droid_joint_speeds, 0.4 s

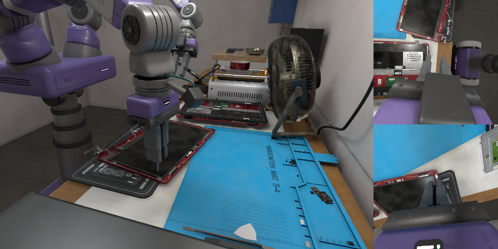R joints 8 70 -38 43 19 65 164, 595 -381 69, 0 2 -100, -21 -98 -2, 10. L joints 16 51 29 91 -11 44 -84, 502 20 146, -5 -57 -82, -100 9 0, 24. Torso joints 204. Camera 754 -728 298, -25 88 -41, 96 28 2

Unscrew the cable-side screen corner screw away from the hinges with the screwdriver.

[0.00, 0.04, -0.02, -0.04, -0.01, 0.01, 0.07, 1.00, 0.00, 0.00, 0.00, 0.00, 0.00, 0.00, 0.00, 0.74, 0.000]
